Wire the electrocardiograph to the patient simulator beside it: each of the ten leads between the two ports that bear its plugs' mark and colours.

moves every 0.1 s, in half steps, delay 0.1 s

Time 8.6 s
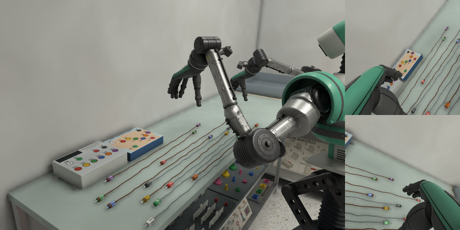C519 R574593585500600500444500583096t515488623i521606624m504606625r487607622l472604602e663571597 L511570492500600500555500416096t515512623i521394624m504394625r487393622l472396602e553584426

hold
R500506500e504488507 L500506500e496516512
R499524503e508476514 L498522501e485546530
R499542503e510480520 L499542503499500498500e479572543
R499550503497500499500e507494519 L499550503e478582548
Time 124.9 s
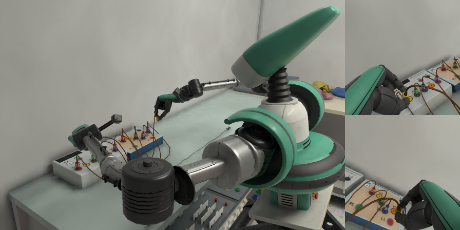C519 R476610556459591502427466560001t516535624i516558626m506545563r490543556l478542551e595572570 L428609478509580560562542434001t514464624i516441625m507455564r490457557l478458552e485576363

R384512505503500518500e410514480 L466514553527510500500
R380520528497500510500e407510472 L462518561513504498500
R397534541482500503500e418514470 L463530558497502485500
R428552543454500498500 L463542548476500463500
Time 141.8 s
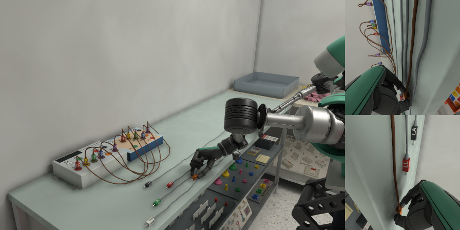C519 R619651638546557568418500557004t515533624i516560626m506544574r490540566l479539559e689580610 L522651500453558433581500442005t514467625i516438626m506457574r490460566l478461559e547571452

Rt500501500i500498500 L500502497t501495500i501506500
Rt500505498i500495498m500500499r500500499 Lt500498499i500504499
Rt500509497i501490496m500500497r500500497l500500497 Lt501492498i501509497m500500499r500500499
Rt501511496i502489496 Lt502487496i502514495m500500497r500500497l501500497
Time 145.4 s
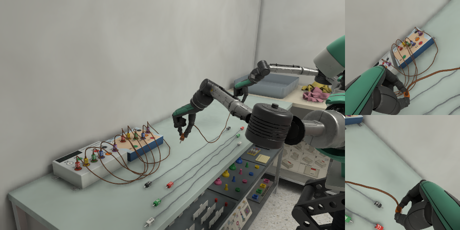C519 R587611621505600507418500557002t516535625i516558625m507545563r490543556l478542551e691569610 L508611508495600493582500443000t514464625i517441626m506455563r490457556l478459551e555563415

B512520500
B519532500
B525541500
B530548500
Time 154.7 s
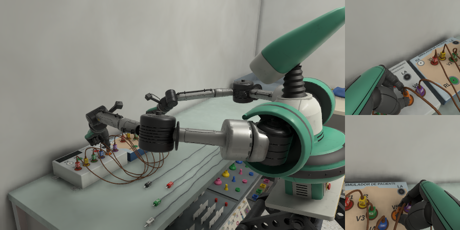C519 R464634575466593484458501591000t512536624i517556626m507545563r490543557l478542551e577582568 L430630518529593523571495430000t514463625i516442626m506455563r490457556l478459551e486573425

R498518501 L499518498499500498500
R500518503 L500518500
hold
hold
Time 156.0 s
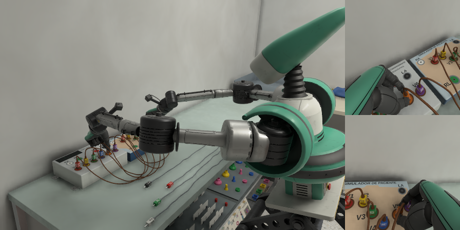C519 R464635574466593484457500590007t515530624i516562625m506543570r490541564l479539558e576583567 L430632518530593524571495430000t514463625i517442626m506455562r489457556l478459551e486574425

Rt500499500i498506500m500501506l500500501
Ri498505500m500502505r500500501
hold
R499502508i498503501m499503504
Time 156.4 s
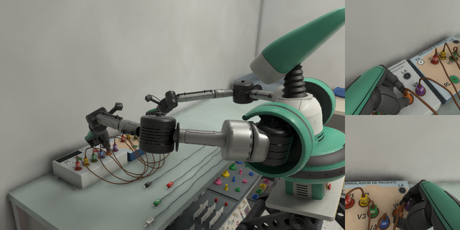C519 R464635574466593484458500591012t515528625i515568625m507542576r490540566l479539560e576583567 L430632518529593524571495430000t514463625i517442626m506455562r489457556l478459551e486574425

Rm499503503
R499500508i498501501
R499492508
R500480510i499499500m499503502e502484503
R500462510
R500448507i499499500
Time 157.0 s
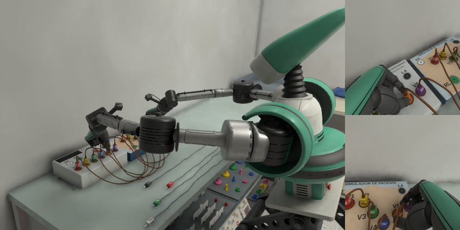C519 R464633575467593484458501591012t515528625i515567626m506544577r490540566l479539560e577581568 L430632518530593524571495430000t514463625i517442626m506455562r489457556l478459551e486574425

R501454502i499500500m500501499
R500468500i500499499m500500498
Ri500498499m501498497
R497496500m500499499
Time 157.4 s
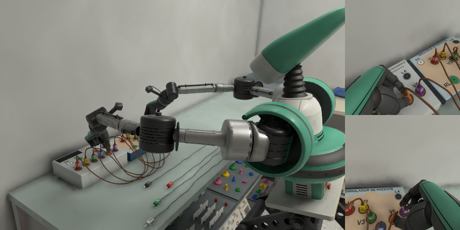C519 R465625576467593484458501591013t515528625i515566625m506546576r490540566l479539560e577578568 L430632518530593523571495430000t514463625i517442626m506455562r489457556l478459551e486574425

Rm500499499
Rm500499499
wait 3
R496502501
hold
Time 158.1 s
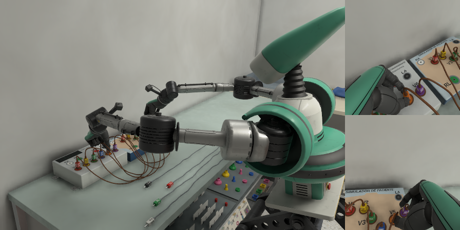C519 R465624575467593483458501591011t515528625i515565625m506544574r490540566l479539560e577578568 L430632518530593523571495430000t514463625i517442626m506455562r489457556l478459551e486574425

hold
R500500500
hold
R498504501
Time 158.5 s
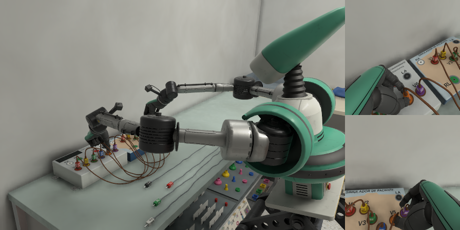C519 R464625575467593483458501591011t515528625i515565625m506544574r490540566l479539560e577578568 L430632518530593523571495430000t514463625i517442626m506455562r489457556l478459551e486574425

R499510498
R499520498
R500526497
R500528497
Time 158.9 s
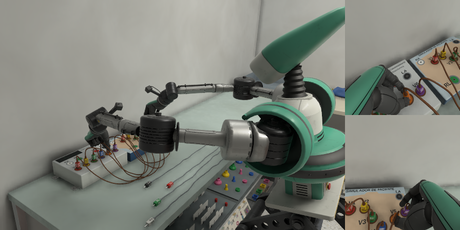C519 R464627575467593483458501591011t515528625i515565625m506544574r490540566l479539560e577580568 L430632518530593523571495430000t514463625i517442626m506455562r489457556l478459551e486574425

R499524498
R499516498
hold
hold
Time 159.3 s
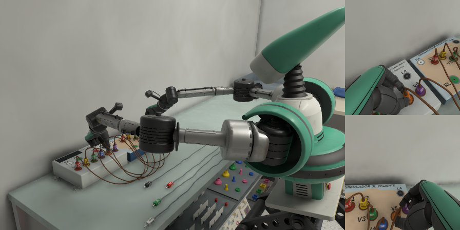C519 R465631574467593483457501591011t515528625i515565625m506544574r490540566l479539560e577581568 L430632518530593523571495430000t514463625i517442626m506455562r489457556l478459551e486574425

hold
Rt500506500i501496501
hold
Rt500506500i501495500
Rt500505500i501493500
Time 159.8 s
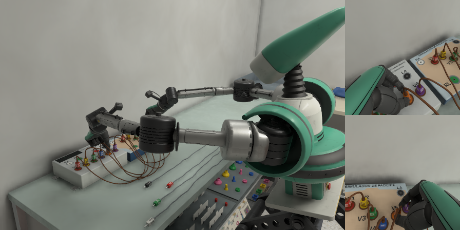C519 R465631575467593483458501591005t515533625i516561626m506543574r490540566l479539560e577581568 L430632518530593523571495430000t514463625i517442626m506455562r489457556l478459551e486574425

Rt499505500i500493500
Rt499505500i500494500
Rt500505499
Rt500504499i501494498
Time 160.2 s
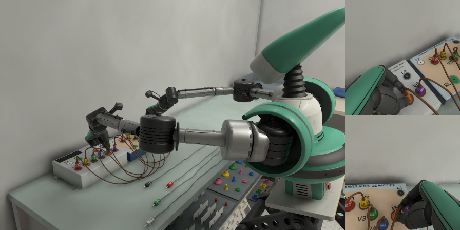C519 R465631575467593483458501591000t515537625i516556627m506543574r490540566l479539560e577581568 L430632518530593523571495430000t514463625i517442626m506455562r489457556l478459551e486574425

Rt501508497i502490496m500500498r500500498l500500499
Rt501512496i502485495m500500497r500500497l501500497
Rt501508497i502490497m500500497
Rt501507498i502492498m500500497r500500497
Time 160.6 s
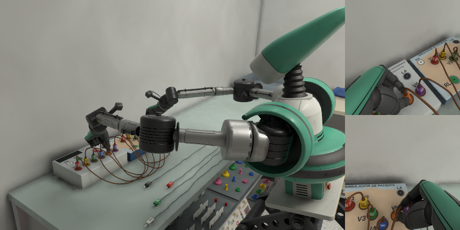C519 R465631575467593483458501591000t515538625i516554626m506543571r490540563l479539557e577581568 L430632518530593523571495430000t514463625i517442626m506455562r489457556l478459551e486574425

Ri501492498m500500497r500500497l500500498
Rm500500497
Rm500500497r500501498l500501498
Rt501511497i502489496r500501498
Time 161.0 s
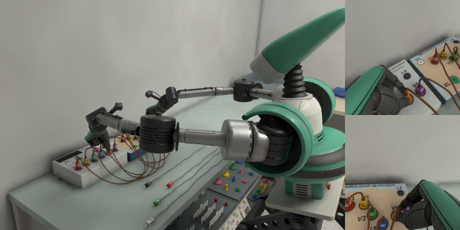C519 R465631575467593483458501591000t515537625i516553626m506544567r490540560l479540555e577581568 L430632518530593523571495430000t514463625i517442626m506455562r489457556l478459551e486574425

Rt501512497i502488496m500500497r500501498l500501498
R498504501r500501498l500501498
Rt501512496m500500497r500501498l500501498
R498508501t501513495i502487495m500501498r499501498l500501498 Lt507467484i506532483
R498512501t502516495i503485495
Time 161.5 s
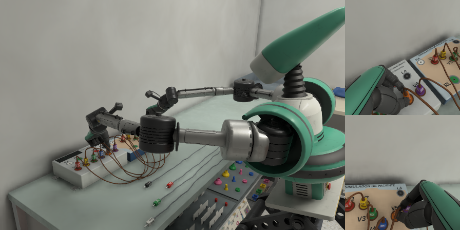C519 R465631575466593483458501591000t515537625i516553626m506544565r490541558l478541553e577581568 L430632518530593523571495430000t514463625i517442626m506455562r489457556l478459551e486574425

R498516501t502518494i503483493m500501499r499501498l500501499
R498520501t502519493i503481492
R498524501t502521492i503478491r500501499e499502498
R500528500t502523491i503477490
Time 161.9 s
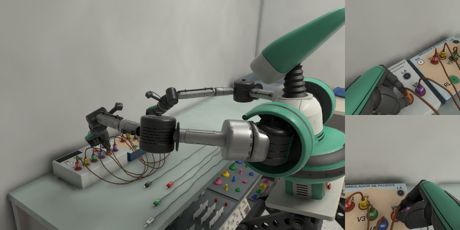C519 R465632575466593484458500591000t515538625i518553626m506545563r490542556l478542551e577582568 L430632518529593524571495430000t514463625i516442626m506455562r489457556l478459551e486574425

R500532500
R500536500i503477490
R499532498
hold
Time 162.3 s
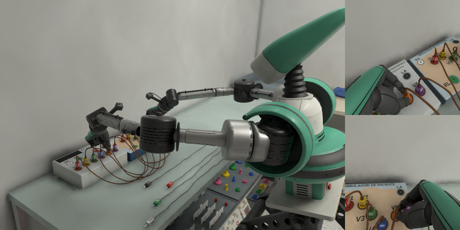C519 R465633575465592484458500591000t515538625i518552626m506545563r490543556l478542551e577582568 L431632518529593524571495430000t514463625i516442626m506455562r489457556l478459551e486574425

hold
Lt506464482i507534481
Lt506463481i507536480
Lt506462480i507536479
L497514500
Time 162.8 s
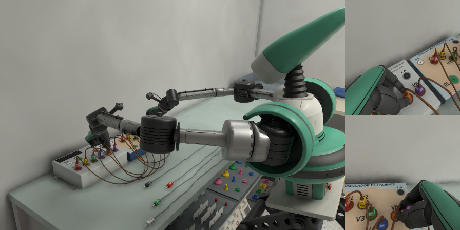C519 R465633575465592484458500591000t515538625i518552626m506545563r490543556l478542551e577582568 L431632518529593524571496430000t514463625i516442626m506455562r489457556l478459551e486574425

L497518500
L497522500
L497526500
L497530500
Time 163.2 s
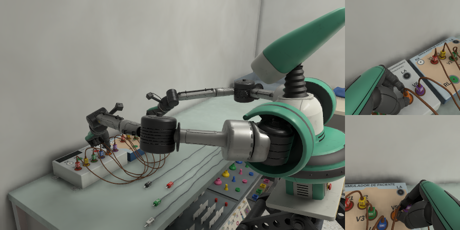C519 R465633575465592484458500591000t515538625i518553626m506545563r490543556l478542551e577582568 L430632518529593524571496430000t514463625i517442626m506455562r489457556l478459551e486575425

L497534500
L499536498
L499534498
hold
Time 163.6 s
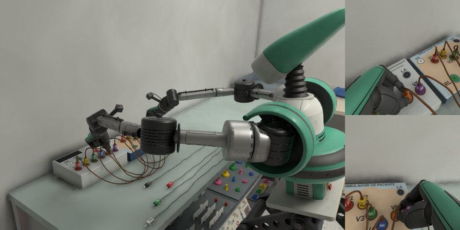C519 R465633575465592484458500591000t515538625i518553626m506545563r490543556l478542551e577582568 L430633518529593524571496430000t514463625i517442626m506455562r489457556l478459551e486576425

hold
R498520497 L499516498
R498510497t502522491i503478490 L499508498t506463481
R498506497t502514494i502485494m500500502r500499502l501499501 L500506500t504473487i504528486m500500502r500501502l500500501
R499506498t501501498i499501498m500499507r500499504l501499503 L500504500t502492496i501509496m500501507r501503504l501501503
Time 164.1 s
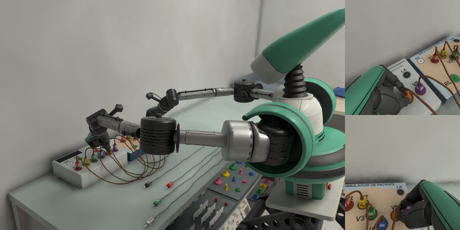C519 R465633575466593483458501591000t514539625i517553626m506545563r490543556l478542551e577582568 L430633518530593523571495430000t514463625i517442626m506455562r489457556l478459551e486575425

Rt501491500i498511500m500500508r500498508l501497506 Lt501507499i498494499m500501510r501502508l501502507
Rt500489500i497513499m500500506l501498507 Lt501509500i498492500r500501507
Rt500489500i497513499m500500505 Lt501509501i498492500m500500505r500500506
Rt500495500i498510499m500499504r500500502l500500502 Lt501505501r500500504l500500502
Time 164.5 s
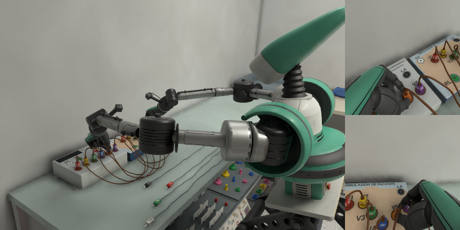C519 R465633575467593483458501591008t515530624i516562625m506545571r490541564l479539558e577582568 L430633518530593523571495430008t515470624i515437625m506457571r490460564l479461558e486575425

Rt500499500i498507499r500500502l500500501 Lt500501500i500499500m500500503r500500504
Ri498505500m500499502 L500504500m500500504l500500501
Ri498503501 Li500501500
Rt500501500
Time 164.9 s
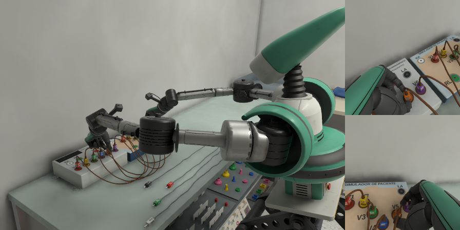C519 R465633575467593484457501590013t515528624i515568624m506543575r490540566l479539559e577582568 L430633517530593523571495430011t515472624i515434625m507457573r490460567l479461559e486575425

R500500503i499501501 L500504500m499499503
R500498503i499500500m499501500 L500502500
R501488502i499499500 L497492500
R505476504i499499500 L496478498r500500499
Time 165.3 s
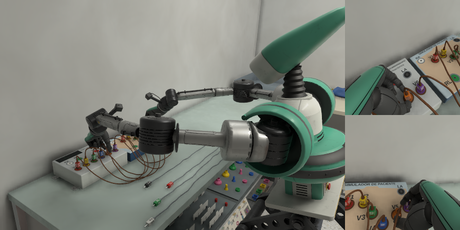C519 R465633575467593484457501590012t515528624i515568625m506543575r490541566l479539559e577581568 L430633517530593523571495430011t515472624i515434625m506457574r490460568l478461559e486574425

R512452506i499499500 L494452495m500499502
R523432508500500497500m500500499e519466516 L495432489498500501500m500500499r500500498e503466493
R550430519507494490500i500498500e536458526 L507430475491498509500e504448475
R578446528516488481500e553460534 L523444464483498517500m500500498
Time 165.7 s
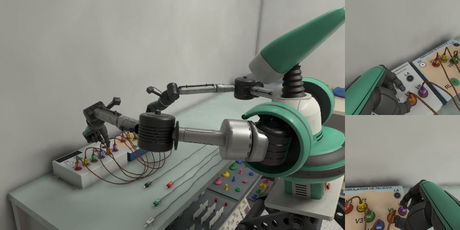C519 R468622576468593484457501590012t515528624i515567625m506544574r490541566l479539559e582575572 L429622516529593522571494430012t515472624i515434625m506456576r490460567l478461559e487568422

R604466537524486471500 L538462453473496524500m500500499
R617480540527482466500 L549478448468496528500
R623490543528480463500i500499500 L552488446465494530500
R623494543528480463500e578480528 L552492446465494530500
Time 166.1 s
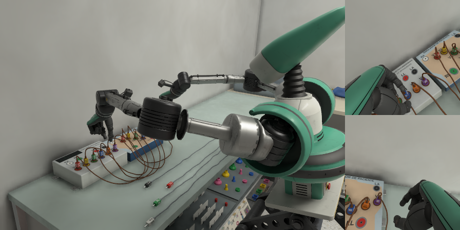C519 R490616585487599499447494585011t515528624i515566625m506543574r490541566l479539559e597570579 L436616505512599504574494433011t515472624i515435625m506456575r490460566l478461559e490556411

R623494543529482462500e579478522 L554492448465496530500e515474465
R625494542529482462500e582482518 L555492446465496530500e512480472
R625492542529480462500e585490513 L552490446465494530500e508490477
R625492542530480462500e587496509 L552490446465494530500e507490485
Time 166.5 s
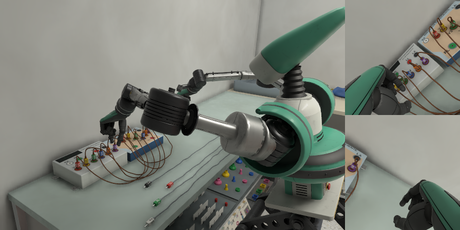C519 R516614595511597520435492576011t515528624i515566625m506543574r490541566l479539559e614566583 L446614493490598480578495437011t515472624i515435625m506456575r490460566l478461559e493551405

R626494543529482462500e591500504 L552494446465494530500
R623496543528482463500 L554494448465494530500e504490499
R619496541529482465500 L552494449465494530500e500500503
R613498538527482466500 L547498452467496526500
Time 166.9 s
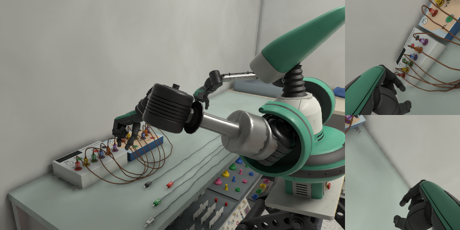C519 R542612605530586542424495564011t515528624i515566625m506543574r490541566l479539559e634568583 L456612481471586458581499441011t515472624i515435625m506456575r490460566l478461559e494550403

R584496529520488473500 L535496463475496520500
R555496520512492482500 L523496477482496513500
R526500509506496491500 L511500488489498505500
hold
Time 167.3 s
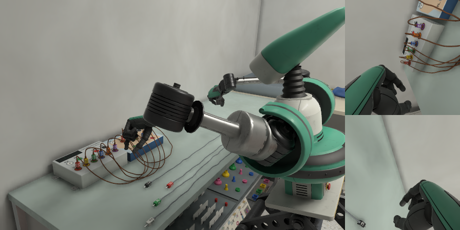C519 R558611611539574556418500557011t515528624i515566625m506543574r490541566l479539559e645571581 L462610474461574445582501443011t515472624i515435625m506456575r490460566l478461559e494548405

hold
R499500498
hold
hold
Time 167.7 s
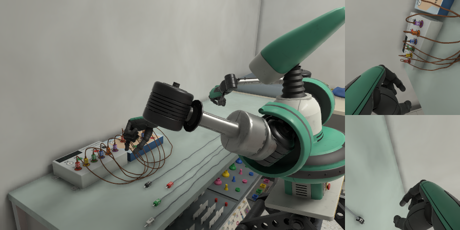C519 R559611611539573556418500557011t515528624i515566625m506543574r490541566l479539559e645572581 L463611473461573444582500443011t515472624i515435625m506456575r490460566l478461559e494548405

R502498499
R503498500
hold
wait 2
B499498500
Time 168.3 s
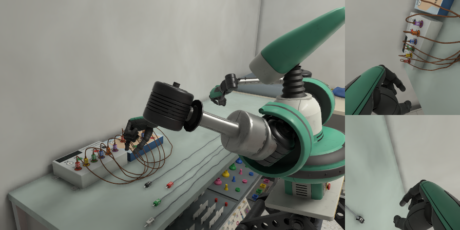C519 R559611611539573556418500557011t515528624i515566625m506543574r490541566l479539559e645572581 L463611473461573444582500443011t515472624i515435625m506456575r490460566l478461559e494548405

B494492500
B488482500
B481473501
B477466501
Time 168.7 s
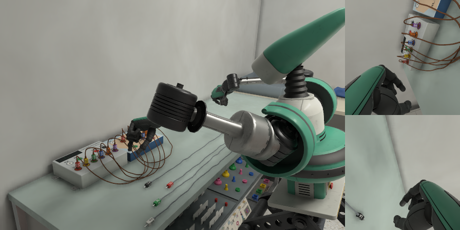C519 R563611612540573556418500557011t515528624i515566625m506543574r490541566l479539559e649572582 L467611475462574444582499443011t515472624i515435625m506456575r490460566l478461559e498548406

B473462501
B473460501
R499500498 B473462501
B476466501
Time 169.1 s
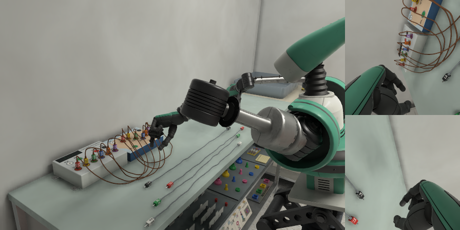C519 R584611620539573556418500557011t515528624i515566625m506543574r490541566l479539559e670572591 L488611482462573444582500443011t515472624i515435625m506456575r490460566l478461559e520548414

B480471500
B486479500
B492488500
hold
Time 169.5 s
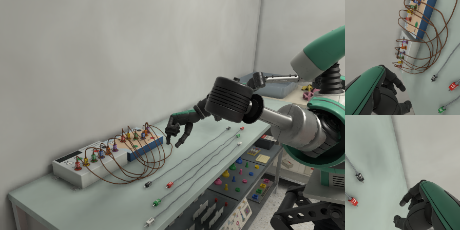C519 R595611624539573556418500557011t515528624i515566625m506543574r490541566l479539559e680572595 L499610486461573444582500443011t515472624i515435625m506456575r490460566l478461559e530548418

hold
hold
hold
hold
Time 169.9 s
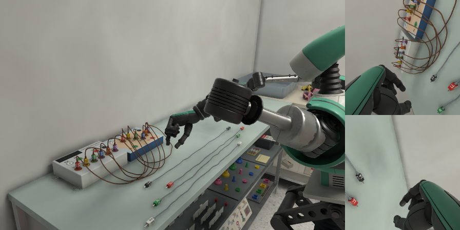C519 R594611624539573556418500557011t515528624i515566625m506543574r490541566l479539559e680572595 L498611486462573444582499443011t515472624i515435625m506456575r490460566l478461559e530548418

R503516500502500499500 L503516500497500502500
R499538498507500495500 L500540500493500505500
R498574497511500492500 L498578501489500508500
R499602498515500490500 L498606504485500510500e479528564
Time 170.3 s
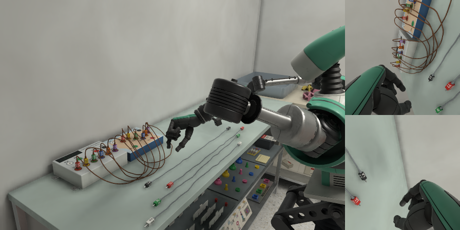C519 R594618624541570559418500557011t515528624i515566625m506543574r490541566l479539559e678573595 L498618486459569441582500443011t515472624i515435625m506456575r490460566l478461559e528551422

R500618500516500489500 L500622503484500511500e474552572
R500614500516500489500 L500616503485502513500
R502588499513500491500e454518508 L500592500488502511500e484562550
R500554497511500495500 L500558500493502507500
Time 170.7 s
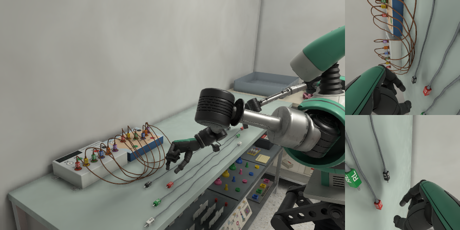C519 R594640624546559566418500557011t515528624i515566625m506543574r490541566l479539559e669578597 L498641486454559434582500443011t515472624i515435625m506456575r490460566l478461559e524562436

R502524499 L502528499497500502500
R503510498
hold
hold
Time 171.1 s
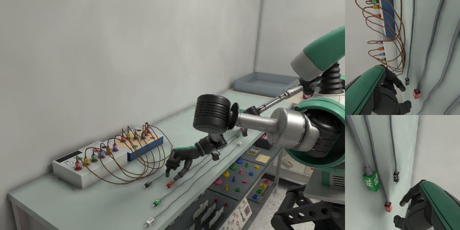C519 R595644624547557567418499557011t515528624i515566625m506543574r490541566l479539559e667578598 L498645486453557433582500443011t515472624i515435625m506456575r490460566l478461559e524565438

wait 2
R498498501
L499498498
R497498500
R499498498
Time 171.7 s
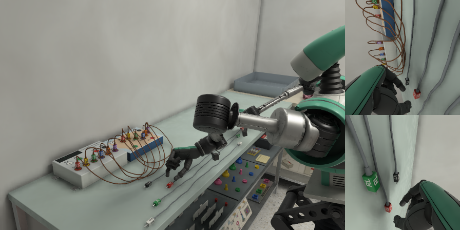C519 R594644624547557567418499557011t515528624i515566625m506543574r490541566l479539559e667578598 L498645486453557433582500443011t515472624i515435625m506456575r490460566l478461559e524565438

hold
hold
R502510499 L502510499
R502520499 L502520499500502500500
R500528500499498498500 L502528499
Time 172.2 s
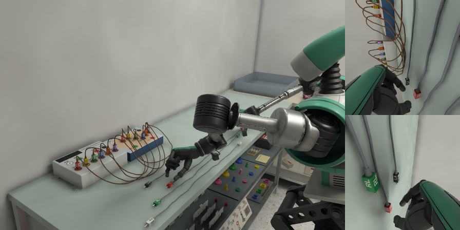C519 R594645624547557567418499557011t515528624i515566625m506543574r490541566l479539559e666579598 L498646486453557433582500443011t515472624i515435625m506456575r490460566l478461559e523566438

R500526500 L500526500500502500500e497524502
R500522500 L500522500e497526500
R500516500t500502500i500497500 L500516500t500498500i500502500e498522497
R500506500t500504500i501495500 Lt500496500i500505500e499512498
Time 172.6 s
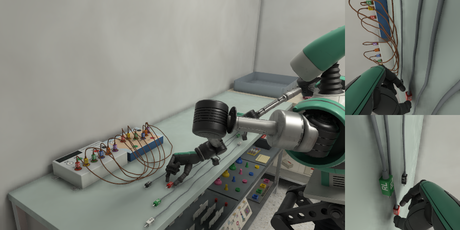C519 R594650624547557567418500557011t515528624i515566625m506543574r490541566l479539559e665580598 L498651486452557433581500442011t515472624i515435625m506456575r490460566l478461559e523570438

Lt500496500
Rt500504500i501495500 Lt500496500i500505500
Rt500504500i500495500 Lt500496500i501505500
Ri500495500 Li501505500
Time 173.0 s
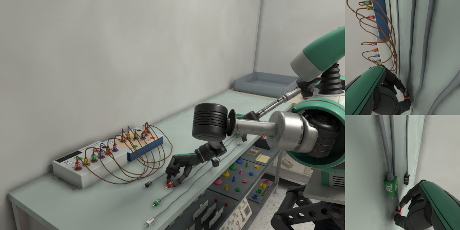C519 R594651624546557567418500557004t515533624i516560626m506543574r490541566l479539559e665581598 L498652486452557433581500442004t515467624i516440626m506456574r490460566l478461559e523571438

Rt500499500i500498500 Lt500501500i500502500
Rt500504499i501495498 Lt500496499i500505498m500500499r500500499
Rt500509497i501492496m500500497r500500497l500500498 Lt501492497i501508496m500500497r500500497l500500498
Rt501512496i502490496l501500497 Lt501488496i502510496l501500497
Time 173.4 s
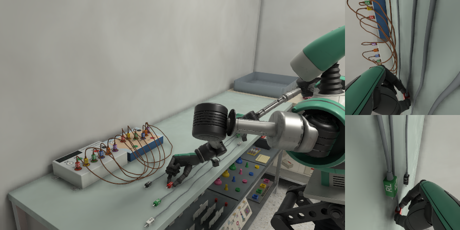C519 R594651624546557567418500557003t515533624i516558625m506543574r490541566l479539559e665581598 L498652486452557433581500442003t515467624i516443625m506456574r490460566l478461559e523571438

Ri501491497r500500497 Lm500500497r500500497
R499492498i501490497m500500497r500500497l501501497 L501492502m500500497r500500497l501499498
R497484495m500500497r500500497 L502484503t501490497m500500497r500500497l501500498
R494470492l500500498 L505470507i501510497m500500497r500500497l500500498
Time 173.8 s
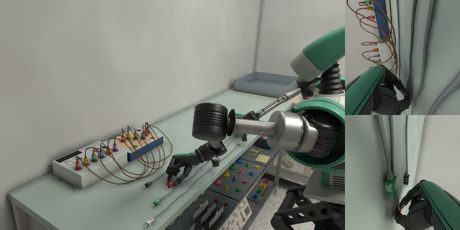C519 R594650624546557567418500557001t515535624i516558625m506544571r490540562l479539556e665581598 L498651486452557433581500442001t515466624i516442625m506456571r490460562l479460556e523571438

R491456487496500505500m500500497r500500497l500500498 L505456507503500498500
R475438478483500514500e516474499 L496436508516500489500m500500497r500499497l500500498
R459424470469500522500m500500497r500501497l500501498 L486422505531500478500
R448416463459502529500 L477414502543498470500m500500497r500499498l500499498
